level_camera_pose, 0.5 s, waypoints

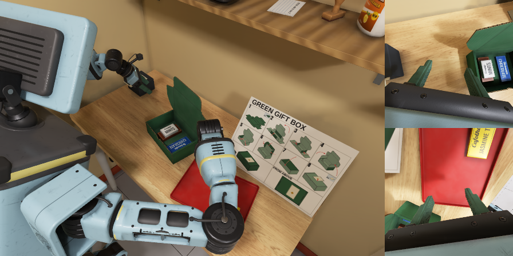R 54 783 541, 0 100 1, -16 1 -99, 67. L -217 727 971, 56 81 18, 30 1 -95, 70. Base. Camera 902, 0 72 69, 100 0 0
R513696385500600501484501401067 L446682493556581518530501405070 B500500500

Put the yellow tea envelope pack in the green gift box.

R532696356500600501452501412070
